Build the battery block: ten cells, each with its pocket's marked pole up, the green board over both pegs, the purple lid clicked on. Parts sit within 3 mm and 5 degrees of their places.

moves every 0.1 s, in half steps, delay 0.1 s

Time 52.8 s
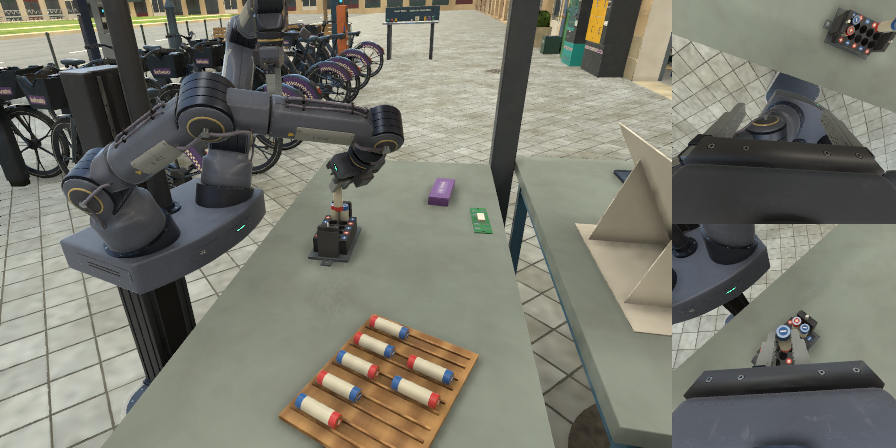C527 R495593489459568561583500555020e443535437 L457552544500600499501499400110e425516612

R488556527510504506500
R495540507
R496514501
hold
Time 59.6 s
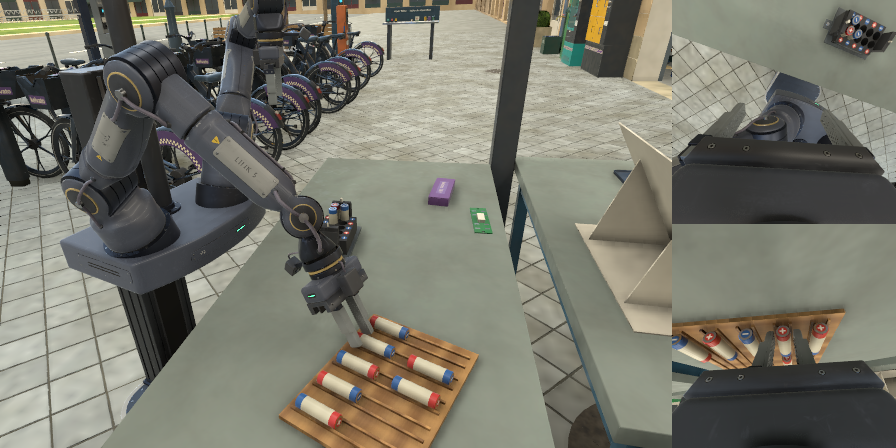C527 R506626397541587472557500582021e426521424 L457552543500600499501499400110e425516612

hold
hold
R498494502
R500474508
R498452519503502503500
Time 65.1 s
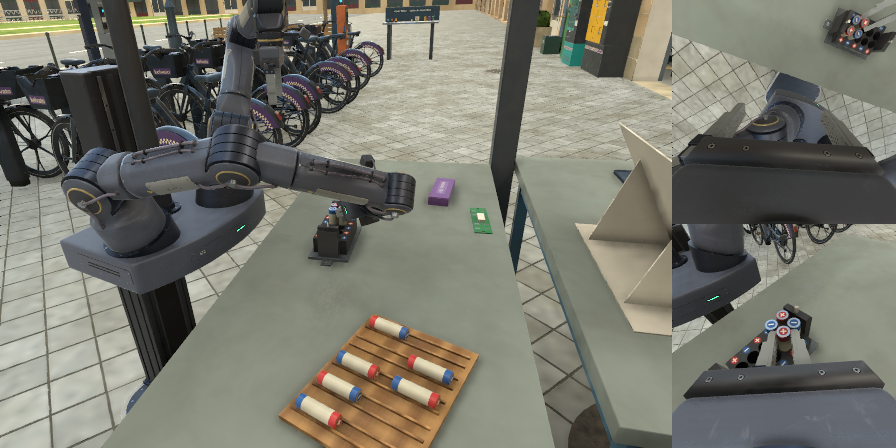C527 R498611494454550573585500553020e452556438 L457552544500600499501499400110e425516612

hold
hold
hold
hold
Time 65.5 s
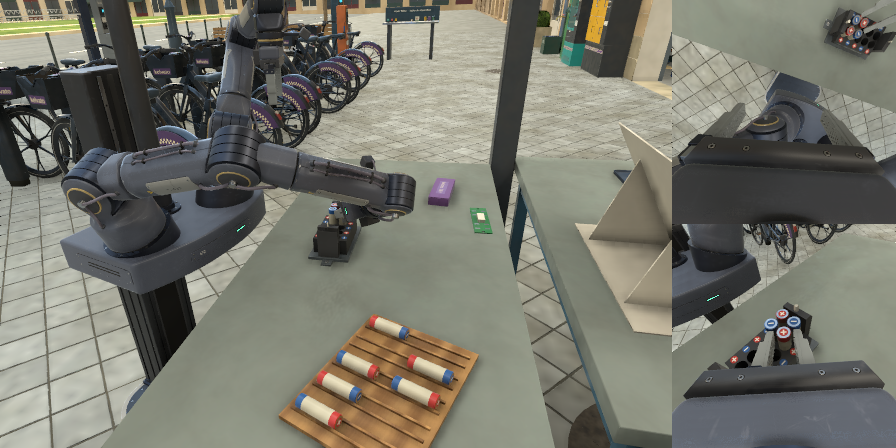C527 R498612494454550573585500553025e453557438 L457552544500600499501499400110e425516612

hold
hold
hold
hold
R496474493500500498500
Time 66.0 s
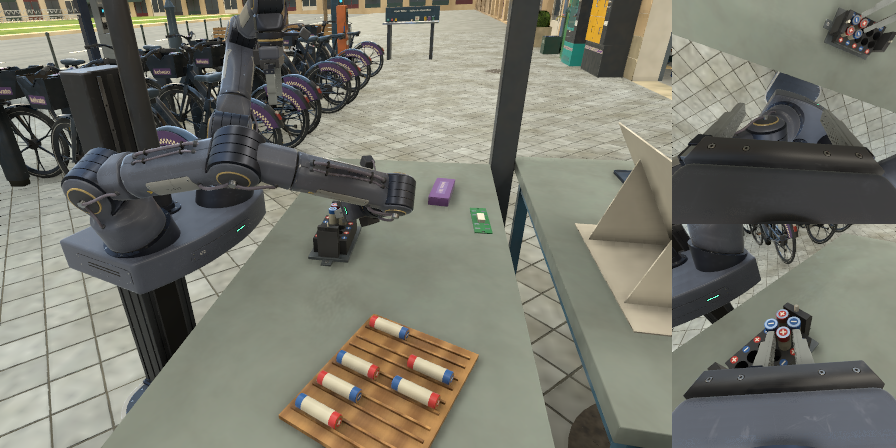C527 R498612494454550573585500553025e453557438 L457552544500600499501499400110e425516612

R495450477495500497500
R490448437485496489500
R485460399473490482504
R484476376464488476500
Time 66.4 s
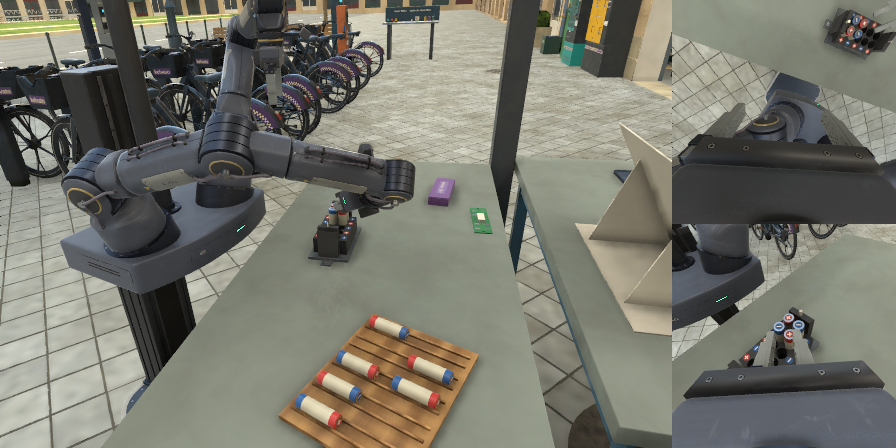C527 R498604488455555570584500554025e450550435 L457552544500600499501499400110e425516612

R483486364456486469507
R484496360455486467500e448432471
R487502361457486467500e448440471
R488508359457484465500e443440474
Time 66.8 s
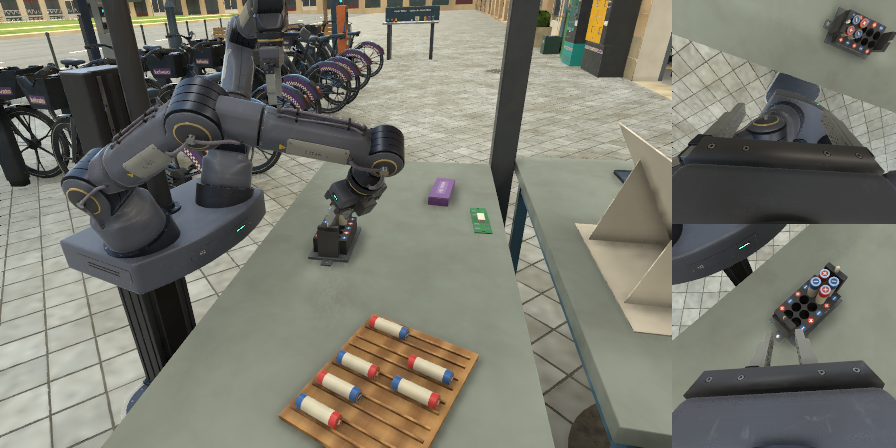C527 R495601460464581546579500562032e440534429 L457552544500600499501499400110e425516612

R488508359457484463505e439442477
R488510359457486463500
R489512363460486462504
R491516364462486460500
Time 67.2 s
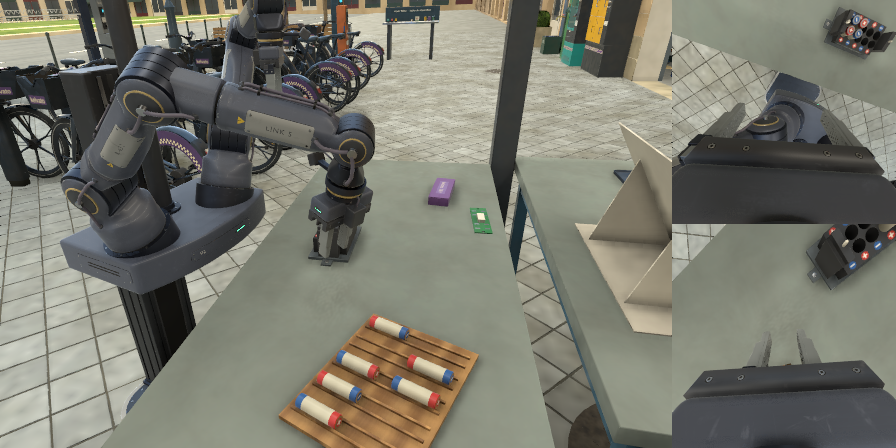C527 R493603430485598515571500570037e427522424 L457552544500600499501499400110e425516612

R493518362462486460500
R493522364461486458500
R493526370465486457500
R491534373468486458500
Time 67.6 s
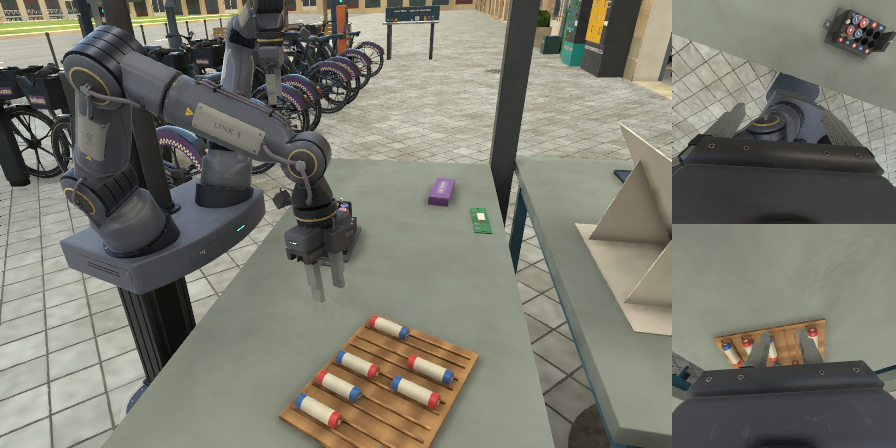C527 R492607401514598488563500577041e414515419 L457552543500600499501499400110e425516612

R494542384473488465500
R495548417482494477500
R495548450491498488500
R497528480
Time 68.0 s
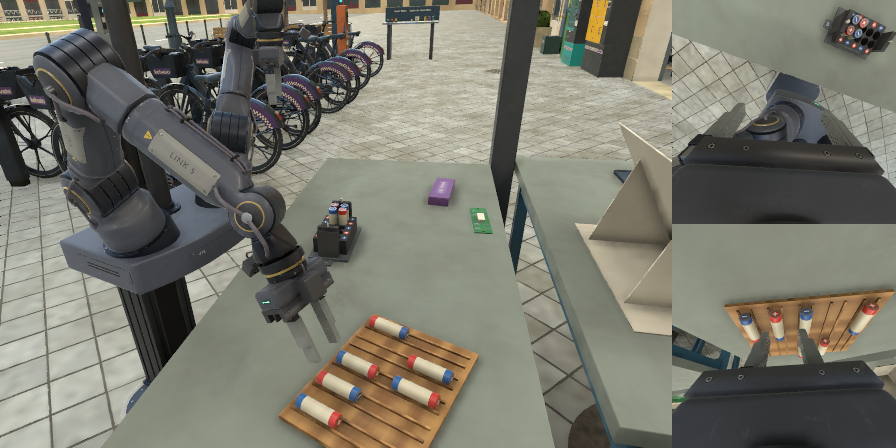C527 R491616377539588473557500582041e409517413 L457552543500600499501499400110e425516612

R499510494500500498500
hold
hold
hold
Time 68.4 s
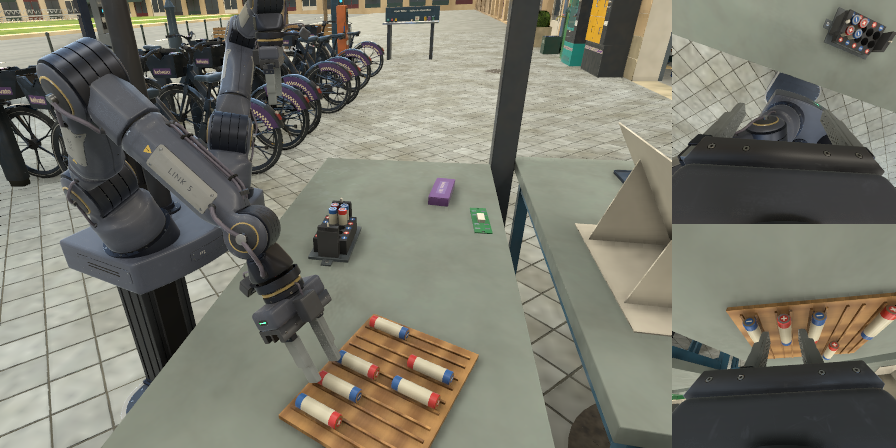C527 R491620375541587472556500583041e410519412 L457552543500600499501500400110e425516612

hold
hold
R500500502
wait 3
R498518502500500500492
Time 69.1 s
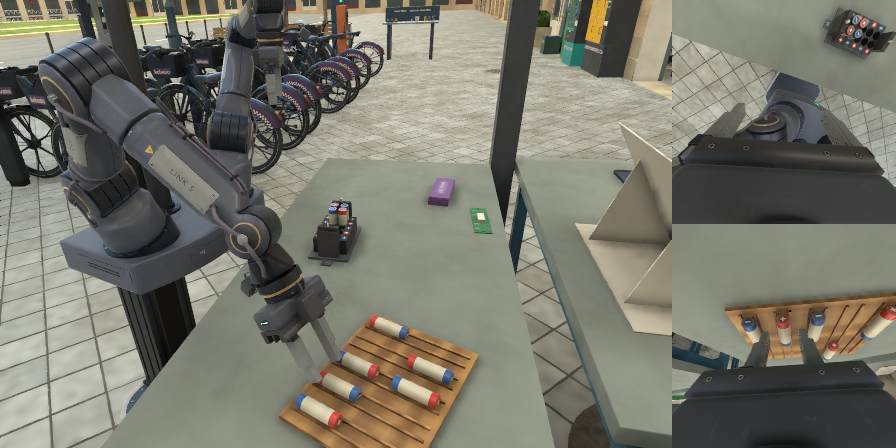C527 R491620375541587472556500583041e411519412 L457552543500600500501500400110e425516612

R499536504500500500460
R499528504
R498508502
hold
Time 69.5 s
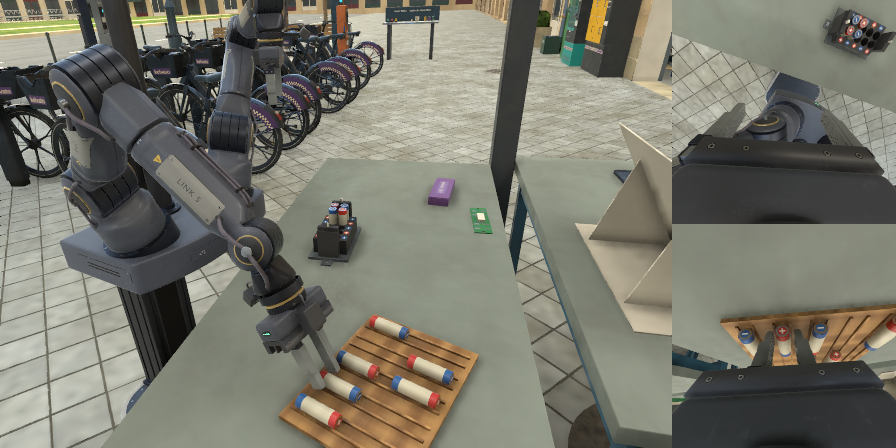C527 R491626375541587472556500583022e414521412 L457552543500600500501500400110e425516612

hold
hold
R500492502
R499466506
R499434515503502503500
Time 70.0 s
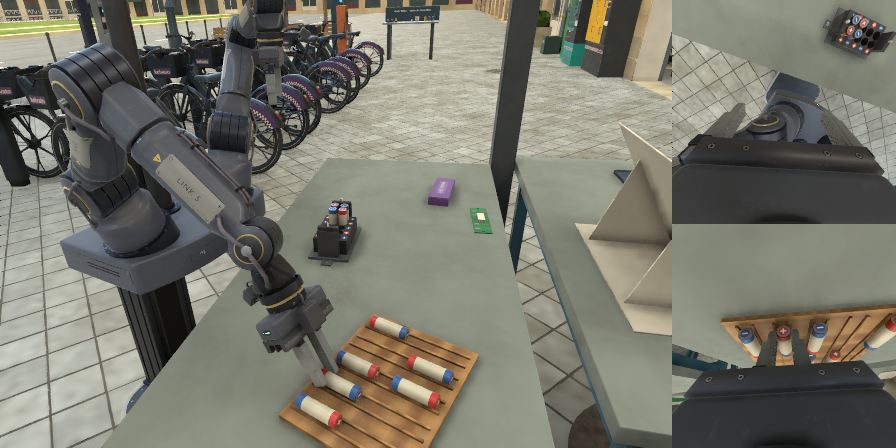C527 R491625375541587472556500583020e414521412 L457552543500600500501500400110e425516612

R496412544512506518500e467470510
R496406579521508530500
R496418606529512536500
R496428626534514541500
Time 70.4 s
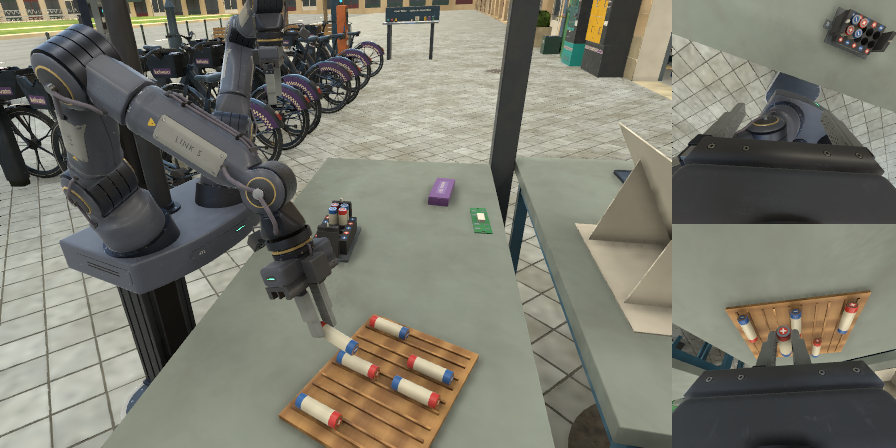C527 R491607387526594480560500580020e408515414 L457552543500600500501500400110e425516612

R496442632537514543500
R497448638539514544500
R496456643540516542500
R498462644540516540500
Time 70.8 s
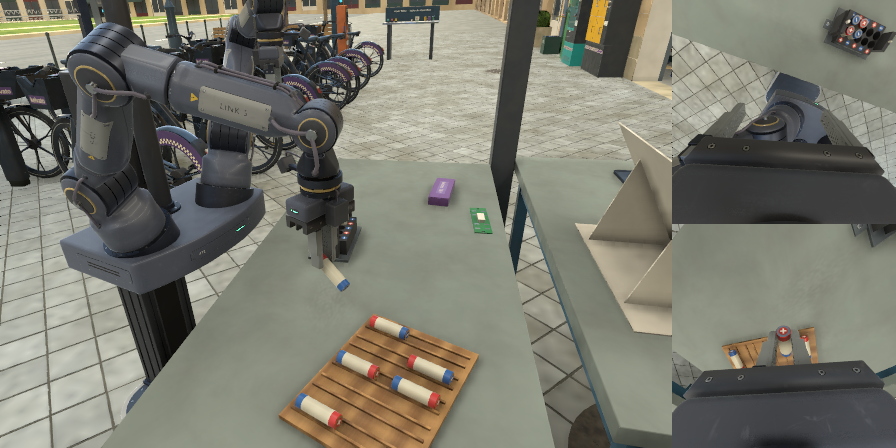C527 R490595415495600505568500573020e416515421 L457552543500600500501500400110e425516612

R498468644540514540500
R500472650544514539500
R499480648543514537500
R501486646545516535500e552552513
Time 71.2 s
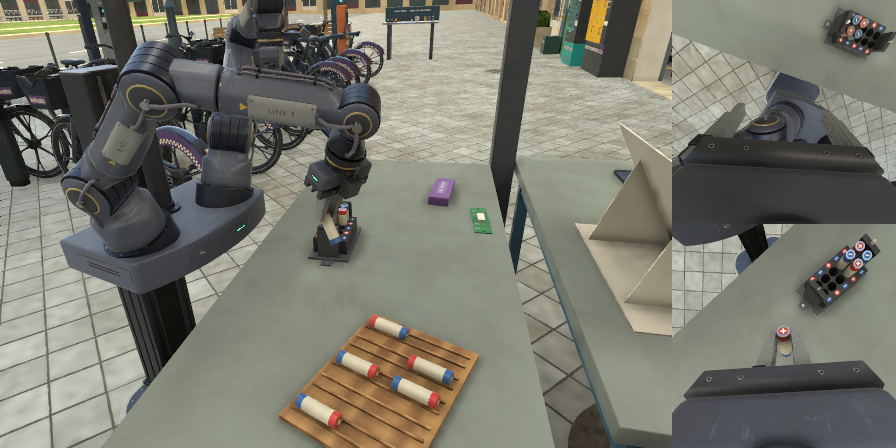C527 R490588446470589535576500565020e429522427 L457552544500600499501499400110e425516612

R501496648547516534500e549556509
R502506643546516532500e547558510
R504530633541514527500
R505554612534512523500
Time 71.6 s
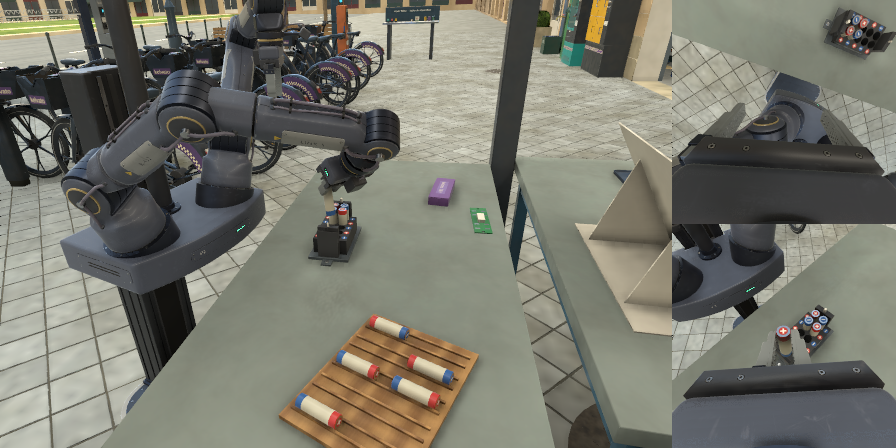C527 R490588473457566561582500558020e439533430 L457552544500600499501499400110e425516612

R502568571522508514500
R499564531509504504500
R497540507
R498516500
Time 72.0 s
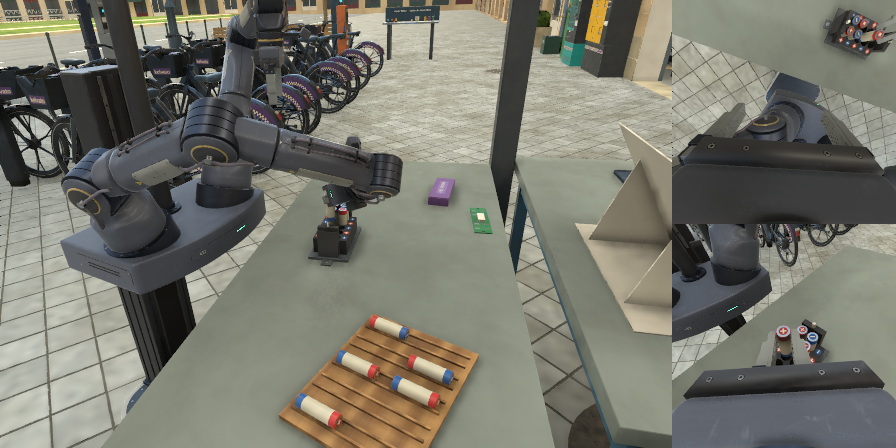C527 R491601490454550573585500553020e446544431 L457552544500600499501499400110e425516612

hold
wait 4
R496498499
hold
hold
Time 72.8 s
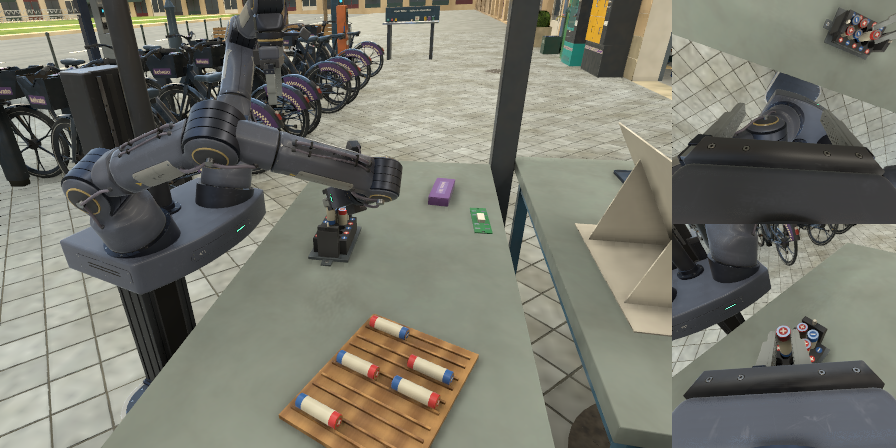C527 R491602490454550573585500553020e446545431 L457552544500600499501499400110e425516612

hold
R498498498
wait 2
R498502498
R497506497
R495510497
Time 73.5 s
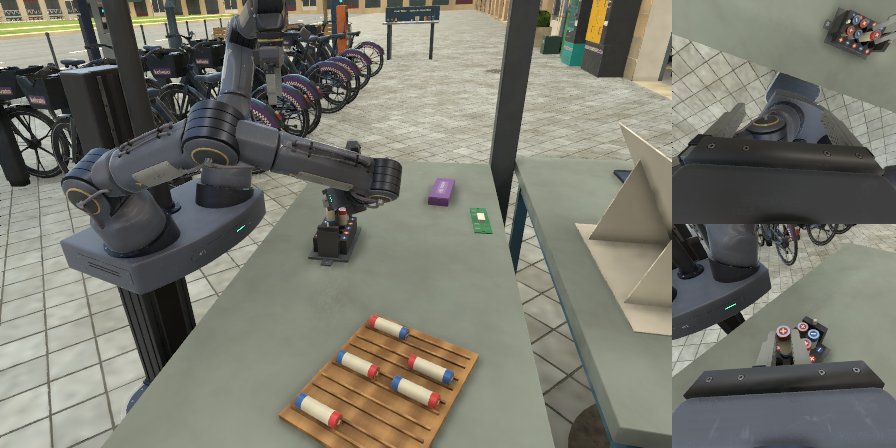C527 R491602489454550573585500553020e446545431 L457552544500600499501499400110e425516612

R496510499
R498510498
R498510498
R498510498
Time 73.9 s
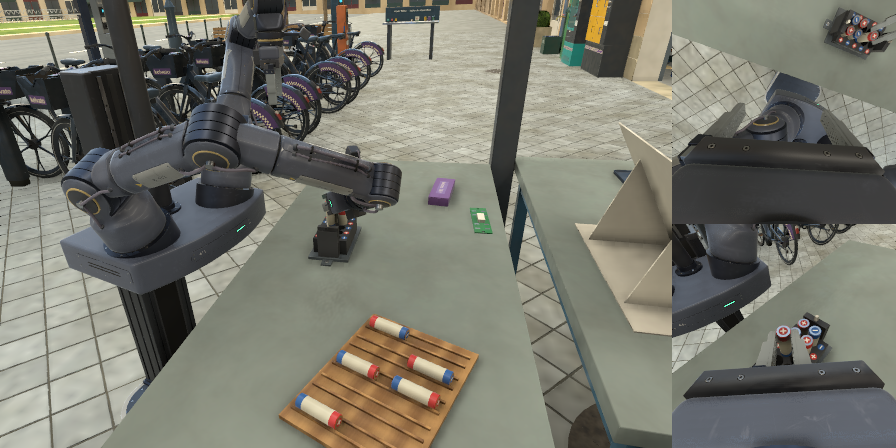C527 R491605489454550573585500553020e447546431 L457552544500600499501499400110e425516612

R498510498
R498510498
R498510498
R498510498
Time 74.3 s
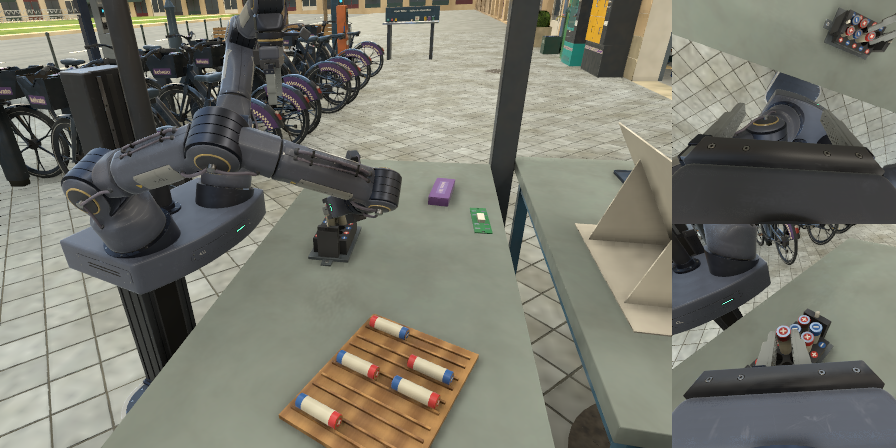C527 R491608489454550573585500553020e447547431 L457552544500600499501499400110e425516612

R498510498
R498510498
R498510498
R498510498
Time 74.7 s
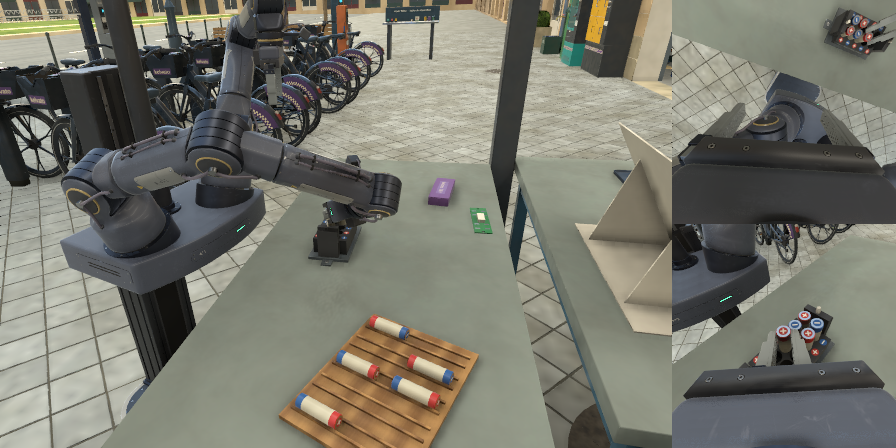C527 R491610489454550573585500553020e448548431 L457552544500600499501499400110e425516612

R498510498
R498508498500500500510
R498502498500500500505
hold
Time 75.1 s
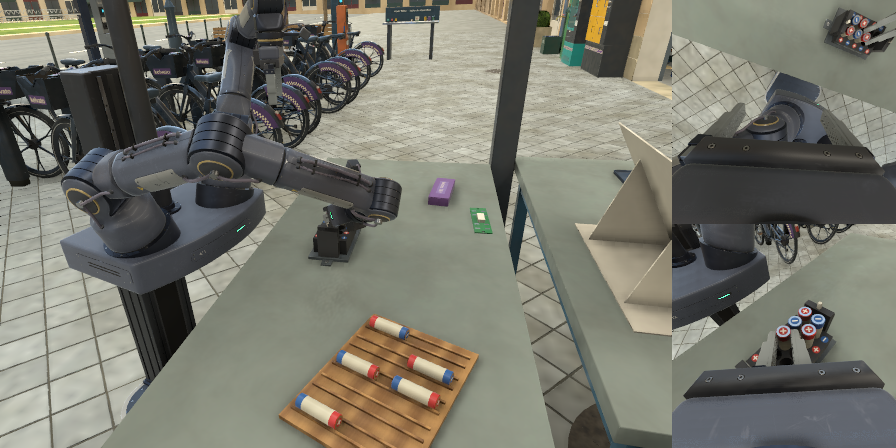C527 R491612489454550574585500553020e448550431 L457552544500600499501499400110e425516612

hold
R496498501
hold
hold
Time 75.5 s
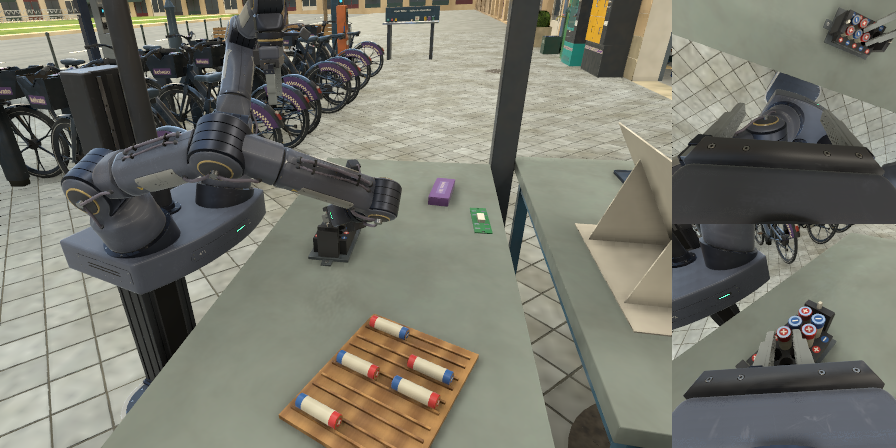C527 R491612489454550573585500553025e448550431 L457552544500600499501499400110e425516612

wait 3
R498474490496498499500
R499448476490498494500
R500438445478494485500
R498446412466490477504
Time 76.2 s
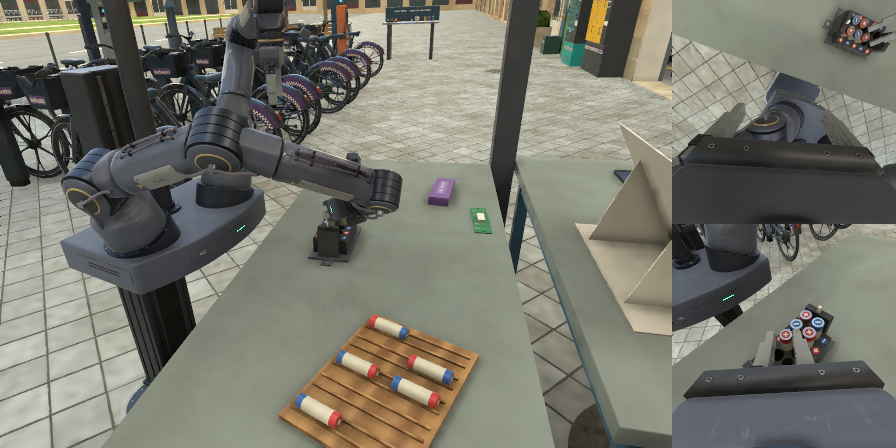C527 R491607487454553571584500554025e447546431 L457552544500600499501499400110e425516612

R500460393461486472500
R502476383458486471507
R503492380458486469500
R502500376457486467509
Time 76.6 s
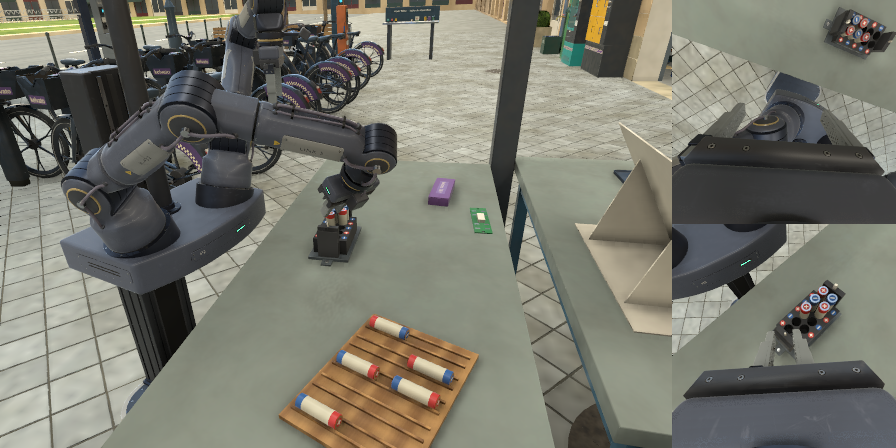C527 R492599466462578550579500561025e439532430 L457552544500600499501499400110e425516612

R503506378459486466500
R505510378461486466503e455462482
R506514375461486464500e452464478
R507518377460486462504
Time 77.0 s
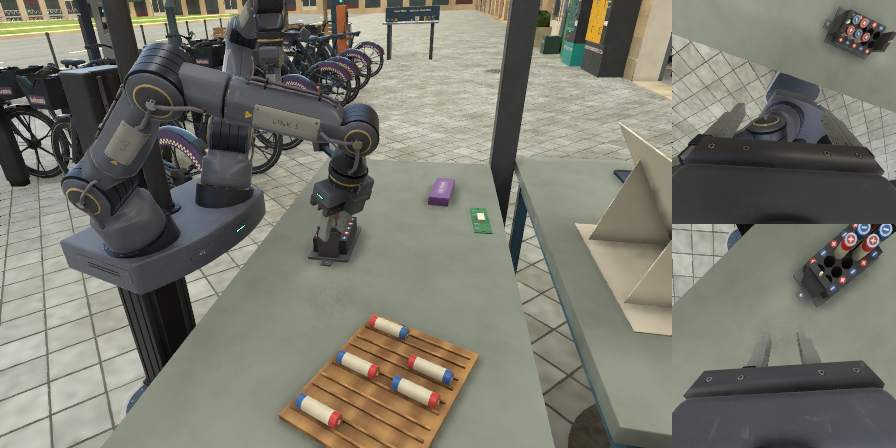C527 R493600440480596521573500569037e429522428 L457552544500600499501499400110e425516612

R508522381462486461500
R510524383464486461500
R510528383464486461500
R508532385466486459500
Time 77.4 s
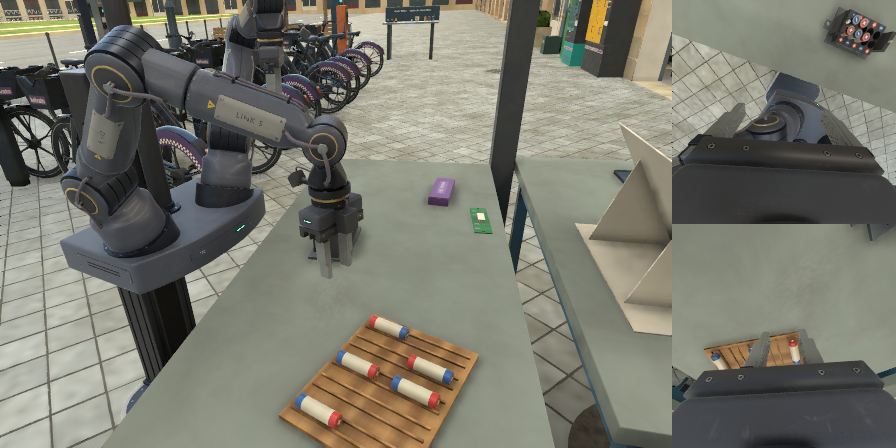C527 R496605414507600494565500576041e419515424 L457552544500600499501499400110e425516612

R507542390468488460500
R506550402473490465500
R505554431484492475500
R502548463493496487500
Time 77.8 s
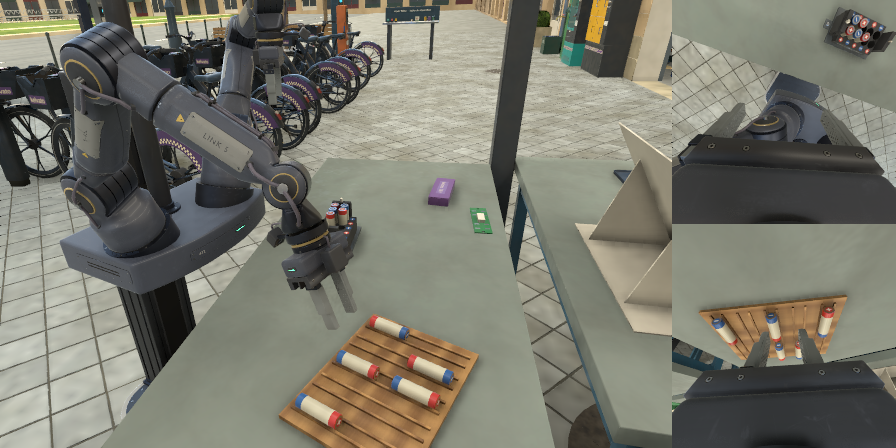C527 R498613391536590474558501582041e415515420 L457552543500600499501499400110e425516612

R500530484
R499510496
hold
hold
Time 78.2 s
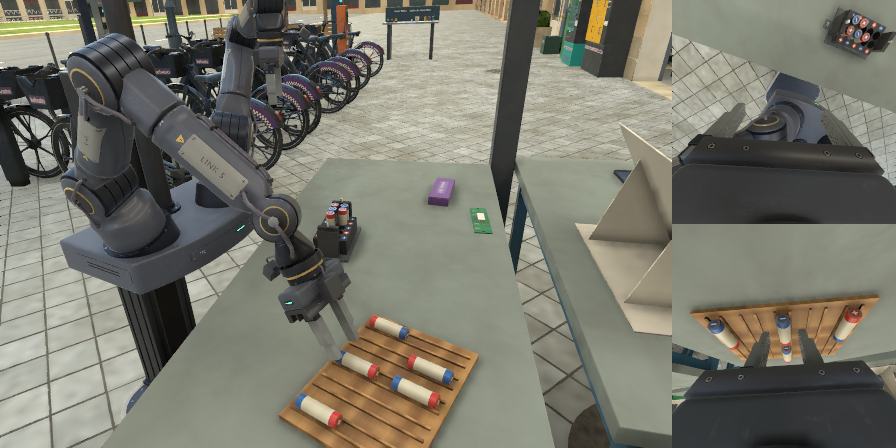C527 R498620386541587472556500583041e417518418 L457552543500600499501499400110e425516612

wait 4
R498500502
hold
hold
hold
R498518500500500500492
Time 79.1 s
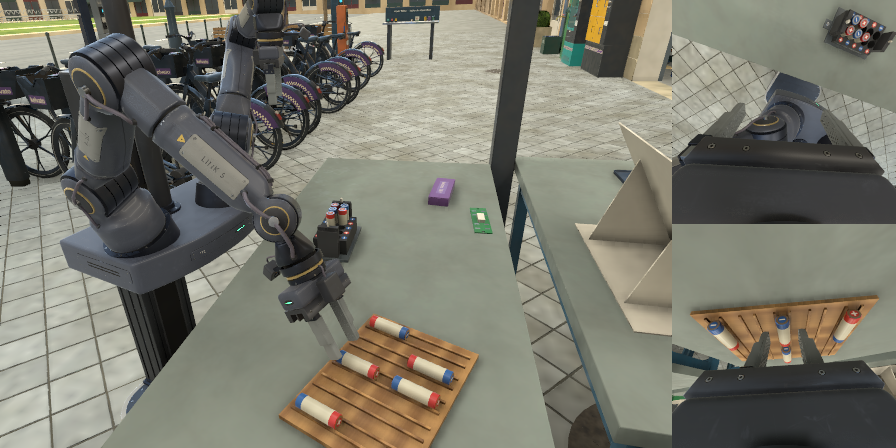C527 R499620386541587472556500583041e417518418 L457552543500600499501499400110e425516612

R498536500500500500460
R498530500
hold
hold
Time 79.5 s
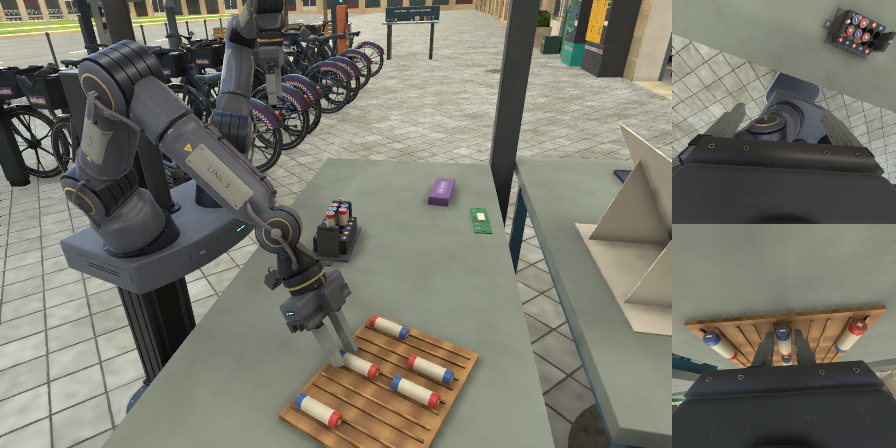C527 R499626386541587472556500583021e420520418 L457552543500600500501500400110e425516612

R498494502
R500474508
R501452520503502503500
R498438554512506516500
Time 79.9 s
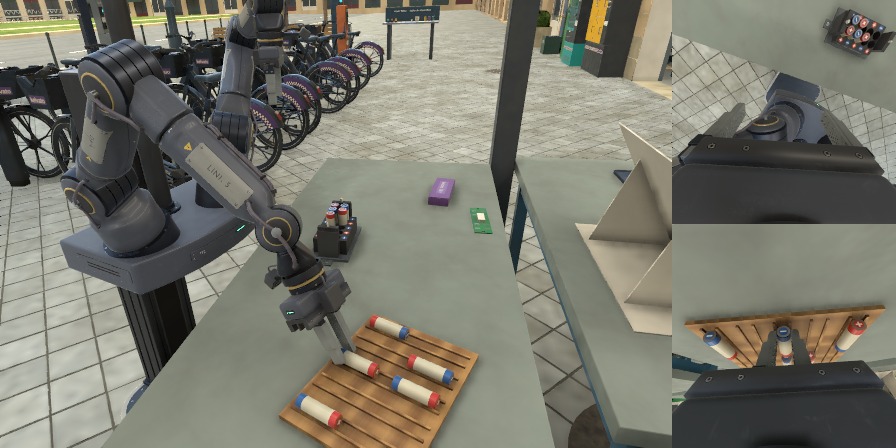C527 R499624386541587472556500583020e420519419 L457552543500600500501500400110e425516612

R497438585521510528500
R496440606527512537500
R494446614532514542500e525510513
R494452618537514543500e538522512
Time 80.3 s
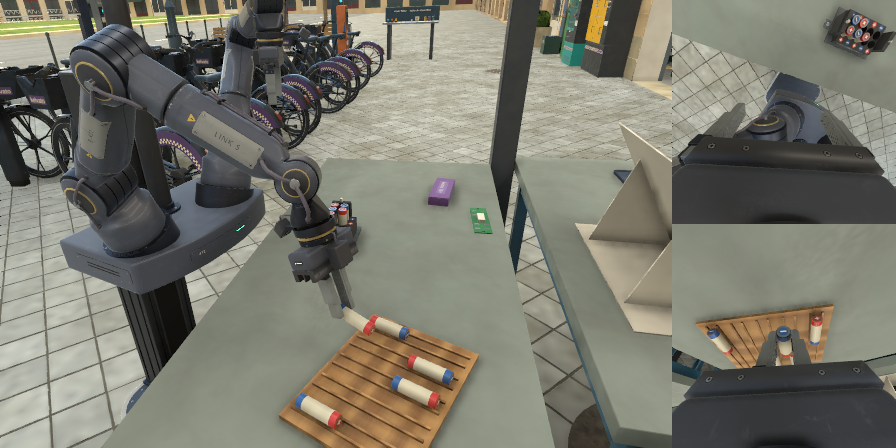C527 R498611402523596482562500579020e418515422 L457552544500600500501500400110e425516612

R494456618539514542500
R495456620540514540500
R496456624542514540500
R496460624542514540500
